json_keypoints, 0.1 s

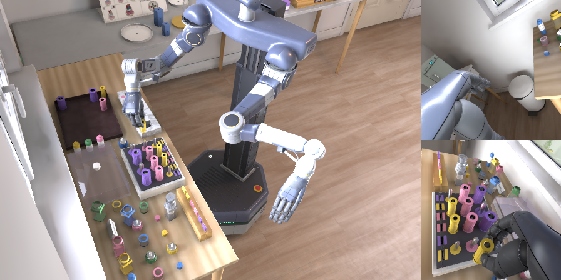R 449 -190 178, -11 21 -97, 88 47 0, 14, tips 15 34 123, 24 66 125, 6 60 124, -10 43 56, -22 42 50. L 455 511 242, 20 2 -98, -97 -10 -20, 96, tips 15 12 123, 21 -106 124, 4 -106 125, -13 -107 122, -28 -104 102. Base. Camera 1263 762 1442, -55 -39 -74, -64 77 7
{"right": {"points": [462.7, -215.0, 295.1, 434.0, -198.4, 178.5, 463.9, -182.2, 178.4], "thumb": [15.5, 33.7, 123.5], "index": [23.6, 65.6, 125.4], "middle": [5.7, 59.8, 123.9], "ring": [-10.0, 42.9, 55.7], "little": [-21.8, 41.6, 50.5]}, "left": {"points": [431.0, 508.5, 359.5, 398.5, 505.2, 230.3, 511.5, 516.7, 253.7], "thumb": [15.1, 12.0, 123.1], "index": [21.1, -105.7, 124.2], "middle": [4.0, -106.2, 125.3], "ring": [-12.5, -106.9, 121.5], "little": [-28.1, -104.4, 102.2]}, "base": [0.0, 0.0, 0.000]}

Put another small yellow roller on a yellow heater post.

{"right": {"points": [461.7, -187.8, 297.1, 432.2, -155.1, 185.0, 450.0, -145.6, 184.9], "thumb": [18.3, 49.7, 118.0], "index": [22.1, 53.4, 121.7], "middle": [6.2, 55.5, 121.7], "ring": [-10.5, 42.4, 56.1], "little": [-21.3, 41.3, 51.1]}, "left": {"points": [430.9, 508.2, 359.7, 398.5, 505.0, 230.5, 511.5, 516.5, 253.8]}}
